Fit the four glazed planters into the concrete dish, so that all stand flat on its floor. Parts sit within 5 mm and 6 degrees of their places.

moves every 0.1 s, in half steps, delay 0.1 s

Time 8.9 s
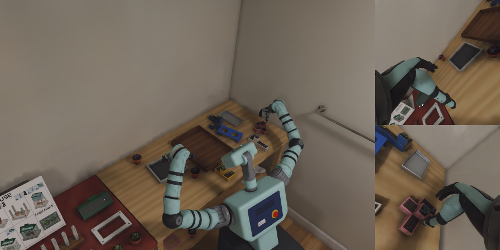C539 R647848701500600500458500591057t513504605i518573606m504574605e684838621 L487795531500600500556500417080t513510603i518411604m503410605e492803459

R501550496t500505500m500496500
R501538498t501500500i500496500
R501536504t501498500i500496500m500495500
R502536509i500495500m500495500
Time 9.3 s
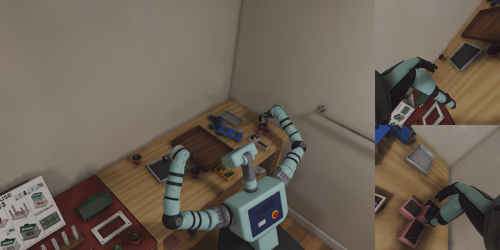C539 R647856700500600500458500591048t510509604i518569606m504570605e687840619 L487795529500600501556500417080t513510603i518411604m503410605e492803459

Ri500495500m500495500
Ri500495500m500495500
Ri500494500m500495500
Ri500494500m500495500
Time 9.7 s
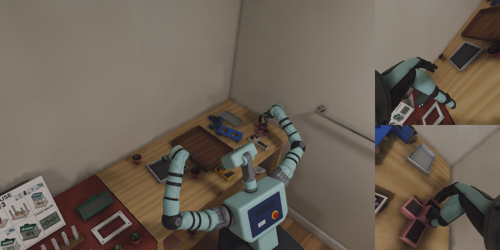C539 R646856700501600499458502591043t509508603i518563606m504564605e686841620 L486795530500600500556500417080t513510603i518411604m503410605e492803460

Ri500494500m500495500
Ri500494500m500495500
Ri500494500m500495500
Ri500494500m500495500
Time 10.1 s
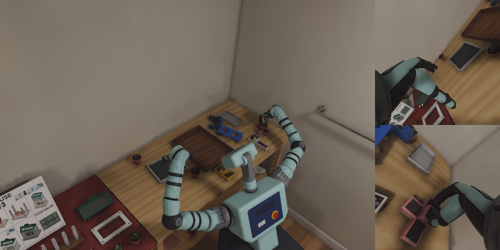C539 R647856700501600498458502591035t509509603i518556606m504558605e686841620 L486795530500600500556500417080t513510603i518411604m503410605e492803460

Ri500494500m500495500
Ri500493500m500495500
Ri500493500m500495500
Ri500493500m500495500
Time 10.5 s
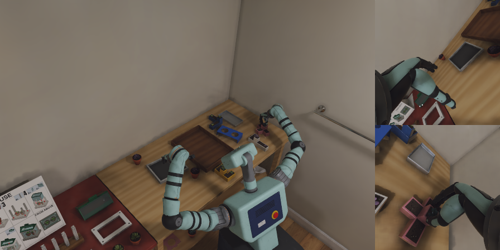C539 R647856700501600498458502591028t509509603i518549606m504552605e686841620 L487795530500600500556500417080t513510603i518411604m503410605e492803460

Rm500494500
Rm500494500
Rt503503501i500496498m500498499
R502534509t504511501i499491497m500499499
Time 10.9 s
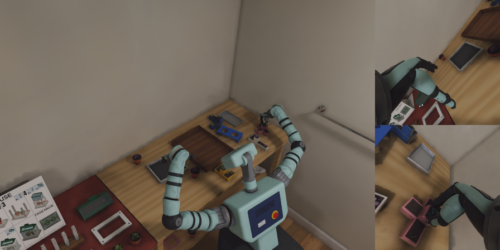C539 R647856700501600498458502591023t509509603i518544606m504545606e686841620 L487795530500600500556500417080t513510603i518411604m503410605e492803460

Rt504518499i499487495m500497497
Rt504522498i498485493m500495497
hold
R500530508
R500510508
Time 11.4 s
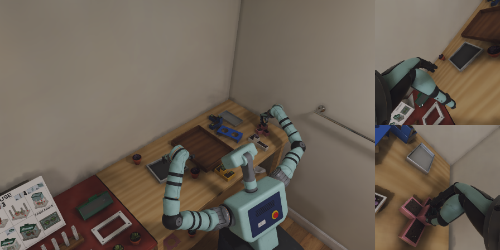C539 R647856700501600498458502591020t510510603i520542606m503543604e686841620 L487795530500600500556500417080t513510603i518411604m503410605e492803460

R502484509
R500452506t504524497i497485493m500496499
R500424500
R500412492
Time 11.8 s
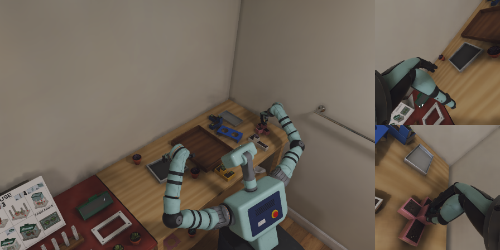C539 R647853702500600498458502591017t510512604i518540605m503544605e685839621 L487795532500600500556500417080t513510603i518411604m503410605e492803460

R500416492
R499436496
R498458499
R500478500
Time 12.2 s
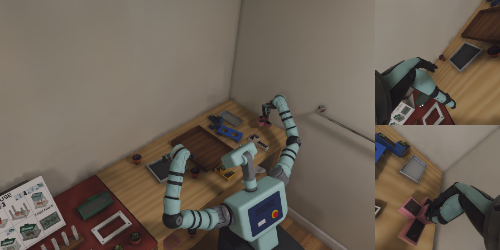C539 R647836701500600500458500591017t510513604i518540605m503545606e678833624 L487794530500600500556500417080t513510603i518411604m503410605e492803459

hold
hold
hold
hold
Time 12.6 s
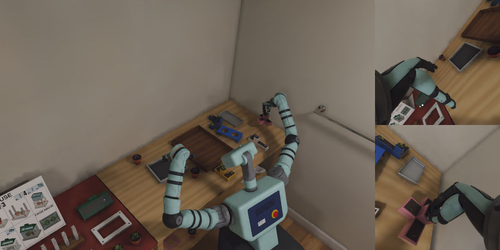C539 R647833701500600500458500591017t510513604i518540605m503545606e677832625 L487794531500600500556500417080t513510603i518411604m503410605e492803459

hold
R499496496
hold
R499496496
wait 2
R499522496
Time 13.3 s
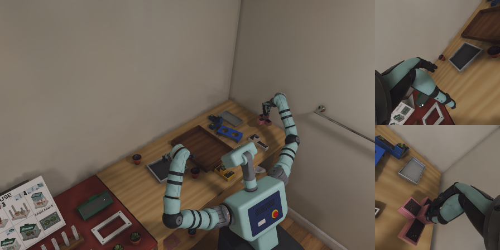C539 R647833701500600500458500591017t510513604i518540605m503545606e677832625 L487795531500600500556500417080t513510603i518411604m503410605e492803459

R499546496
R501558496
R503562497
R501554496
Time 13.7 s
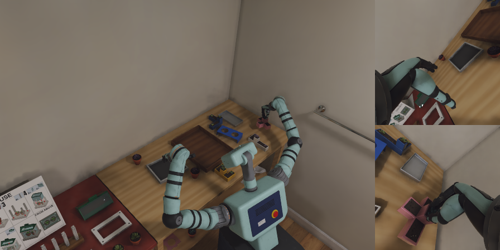C539 R646842701500600500458500591017t510513604i518540605m503545606e682835622 L487795531500600500556500417080t513510603i518411604m503410605e492803459

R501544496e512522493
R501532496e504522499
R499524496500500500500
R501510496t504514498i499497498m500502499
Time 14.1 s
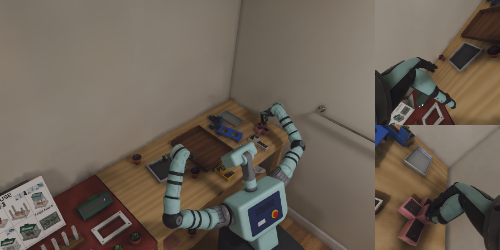C539 R647854701500600500458500591017t510513604i518540605m503545606e686840620 L487795531500600500556500417080t513510603i518411604m503410605e492803459

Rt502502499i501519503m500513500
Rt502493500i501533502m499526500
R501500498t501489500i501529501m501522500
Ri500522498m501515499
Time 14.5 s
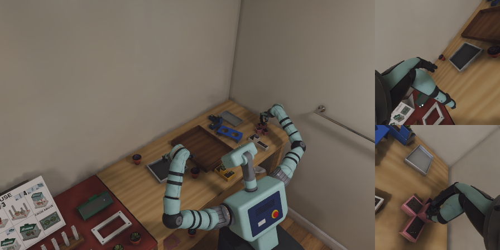C539 R647855701500600500458500591028t512514604i518553606m502557606e687840620 L487795531500600500556500417080t513510603i518411604m503410605e492803459

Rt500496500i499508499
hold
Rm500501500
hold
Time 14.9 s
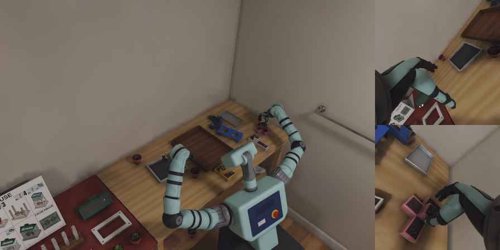C539 R647855701500600500458500591054t512506604i518573605m503572605e687840620 L487795531500600500556500417080t513510603i518411604m503410605e492803459

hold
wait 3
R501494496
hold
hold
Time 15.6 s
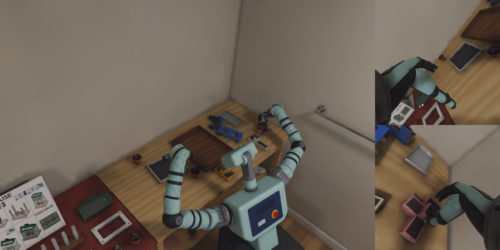C539 R647855701500600500458500591054t512506604i518573605m503572605e687840620 L487795531500600500556500417080t513510603i518411604m503410605e492803459

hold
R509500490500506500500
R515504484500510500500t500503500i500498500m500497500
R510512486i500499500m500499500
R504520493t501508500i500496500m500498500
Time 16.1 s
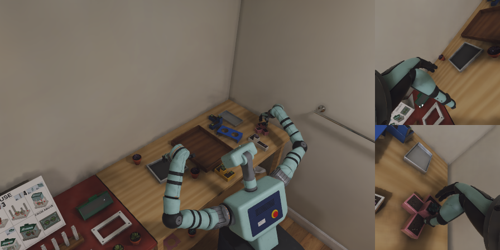C539 R648856700500600500462500592053t512506604i517572606m503572605e689839617 L487795531500600500556500417080t513510603i518411604m503410605e492803459

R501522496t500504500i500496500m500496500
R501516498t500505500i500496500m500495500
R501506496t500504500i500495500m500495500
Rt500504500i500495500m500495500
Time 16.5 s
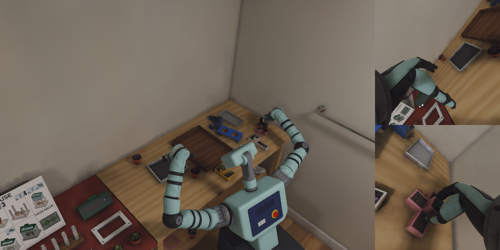C539 R649861699500600500462500592043t513512604i517568606m503568605e691840616 L487795531500600500556500417080t513510603i518411604m503410605e492803459

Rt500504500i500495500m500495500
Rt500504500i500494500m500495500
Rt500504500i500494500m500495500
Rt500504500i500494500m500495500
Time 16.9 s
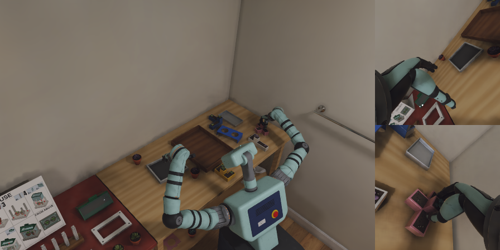C539 R649861699500600500462500592032t513517604i517562606m503562605e691840616 L487795531500600500556500417080t513510603i518411604m503410605e492803459

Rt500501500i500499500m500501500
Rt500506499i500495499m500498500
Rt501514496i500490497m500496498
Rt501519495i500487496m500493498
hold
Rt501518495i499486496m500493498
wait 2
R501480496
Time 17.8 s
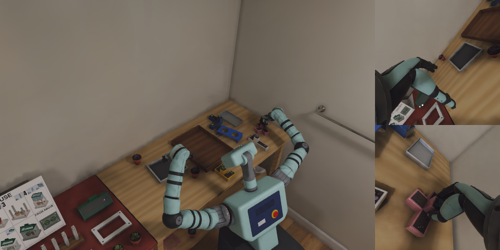C539 R649861699500600500462500592027t513519604i517558605m503559605e691840616 L487795531500600500556500417080t513510603i518411604m503410605e492803459

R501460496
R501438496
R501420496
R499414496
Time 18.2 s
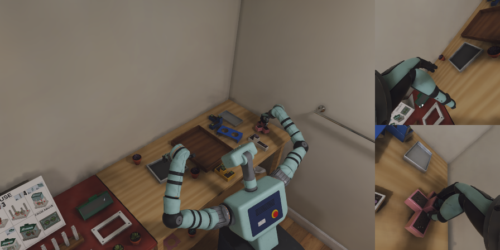C539 R649854699500600500462500592027t513519604i517558605m503559605e689837617 L487795531500600500556500417080t513510603i518411604m503410605e492803459

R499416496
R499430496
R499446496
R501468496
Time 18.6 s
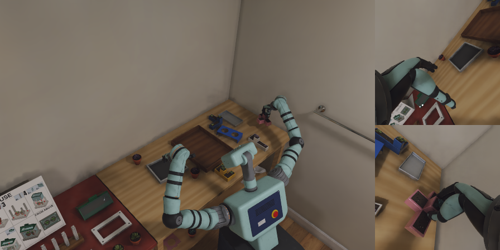C539 R649837699500600500462500592027t513519604i517558605m503559605e682833622 L487795531500600500556500417080t513510603i518411604m503410605e492803459

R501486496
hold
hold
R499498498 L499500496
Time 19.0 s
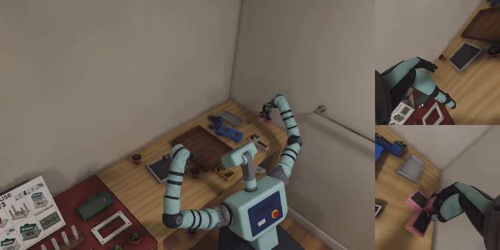C539 R649833699500600500462500592027t513519604i517558605m503559605e680832623 L487795531500600500556500417080t513510603i518411604m503410605e492803459

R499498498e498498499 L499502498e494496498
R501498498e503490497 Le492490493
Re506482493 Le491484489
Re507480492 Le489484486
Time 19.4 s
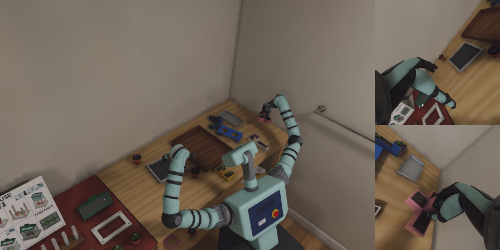C539 R648834700500600500462500592027t513519604i517558605m503559605e681831622 L487795531500600500556500417080t513510603i518411604m503410605e491802458

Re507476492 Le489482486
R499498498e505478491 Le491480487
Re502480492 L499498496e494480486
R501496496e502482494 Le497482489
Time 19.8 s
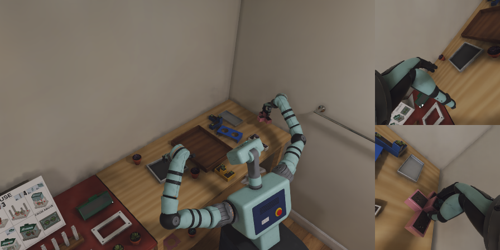C539 R649834699500600500462500592027t513519604i517558605m503559605e684825619 L487795531500600500556500417080t513510603i518411604m503410605e489798455

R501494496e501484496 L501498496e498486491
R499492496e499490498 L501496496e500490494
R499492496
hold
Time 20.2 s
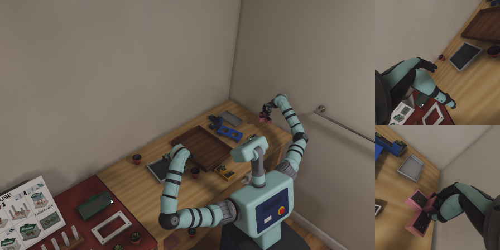C539 R649833699500600500462500592027t513519604i517558605m503559605e685821617 L487795531500600500556500417080t513510603i518411604m503410605e489795453

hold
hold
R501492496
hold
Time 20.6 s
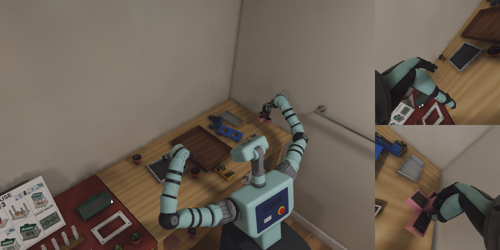C539 R649834699500600500462500592027t513519604i517558605m503559605e685821617 L487795531500600500556500417080t513510603i518411604m503410605e488795453

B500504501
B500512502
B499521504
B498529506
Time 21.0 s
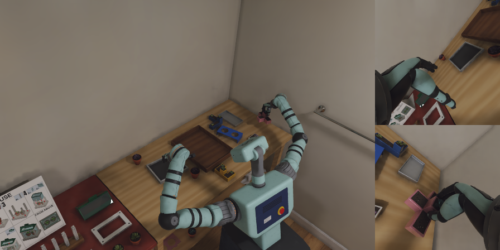C539 R647834699500600499462500592027t513519604i517558605m503559605e682821616 L486794530500600500557500418080t513510603i518411604m503410605e487795451

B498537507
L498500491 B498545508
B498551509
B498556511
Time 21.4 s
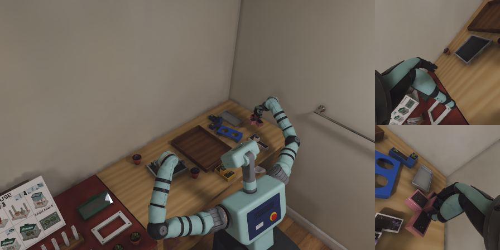C539 R629834689500600500460500592027t513519604i517558605m503559605e667821608 L472795517500600500558500419080t513510603i518411604m503410605e474796439

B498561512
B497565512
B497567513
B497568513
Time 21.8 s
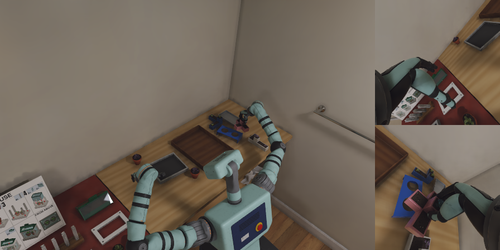C539 R600834673500600500457500590027t513519604i517558605m503559605e641821593 L449795496500600500561500421080t513510603i518411604m503410605e455796418

B497568513
B497566512
B497563512
B497559511
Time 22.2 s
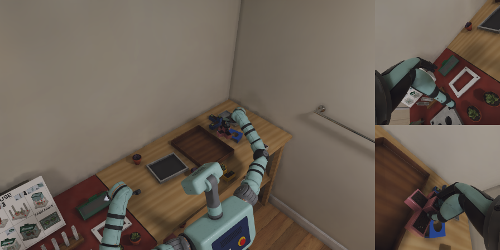C539 R569833654500600500453500588027t513519604i517558605m503559605e613821576 L425795470500600500564500423080t513510603i518411604m503410605e434795393

B497555510
B497549510
B498542508
B499535506
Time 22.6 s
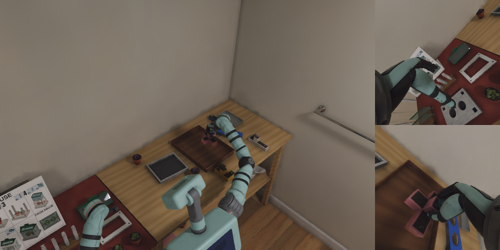C539 R544833637500600500450500587027t513519604i517558605m503559605e591821561 L406795448500600500567500426080t513510603i518411604m503410605e418795372

B499526505
B499517504
B500509502
hold
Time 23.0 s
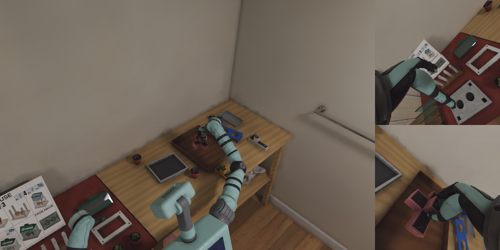C539 R531833628500600500449500586027t513519604i517558605m503559605e580821553 L397795438500600500568500427080t513510603i518411604m503410605e410795361

hold
hold
hold
hold
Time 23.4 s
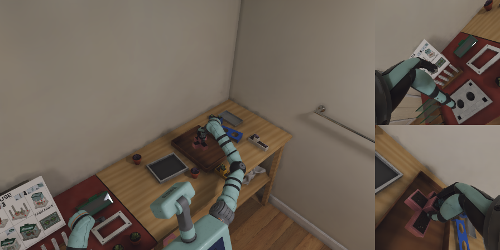C539 R531834629500600500449500586027t513519604i517558605m503559605e579821553 L397795438500600500568500427080t513510603i518411604m503410605e410795361

Rt501519495i500487497
hold
hold
hold
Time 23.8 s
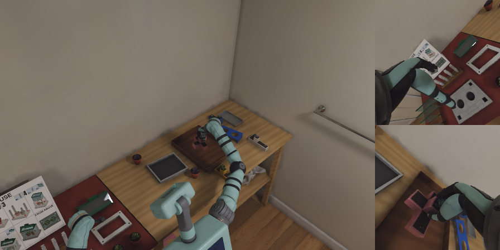C539 R531833628500600500449500586027t513519604i517558605m503559605e579821553 L397795438500600500568500427080t513510603i518411604m503410605e410795361

R499494496500502500500
R492494491500510500500
R482494484502518501500
R473494480502526501500
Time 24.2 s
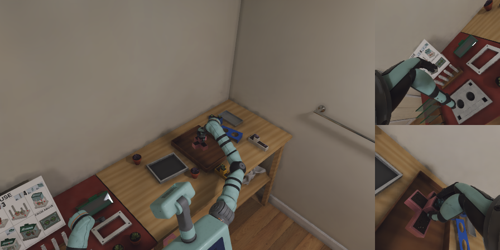C539 R531834628500600500452500587027t513519604i517558606m503559605e579821553 L397795438500600500568500427080t513510603i518411604m503410605e410795361

R467494476500532500500
R466494473500536500500
R464494473500536500500
R464494475500536500500
